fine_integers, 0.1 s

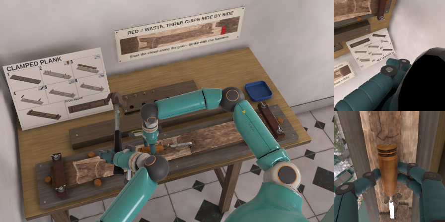R 600 -135 60, 2 1 -100, 82 -58 1, 24, tips 0 -22 145, 12 19 146, -12 20 146. L 567 107 346, 88 1 -48, 29 78 55, 0, tips 0 3 139, 12 33 61, -12 32 60. Base. Camera -6 528 1376, 40 -50 -77, -78 -62 0
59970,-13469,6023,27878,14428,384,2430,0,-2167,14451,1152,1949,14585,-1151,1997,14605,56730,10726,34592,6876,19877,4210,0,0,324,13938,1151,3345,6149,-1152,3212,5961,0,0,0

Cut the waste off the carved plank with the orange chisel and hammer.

59499,-14115,9707,28500,14898,2624,988,0,715,13062,1151,-336,13695,-1152,-296,13701,55211,7702,34204,7324,20026,4376,0,0,-196,13770,1151,942,2362,-1151,-1288,1960,6,-8,-2
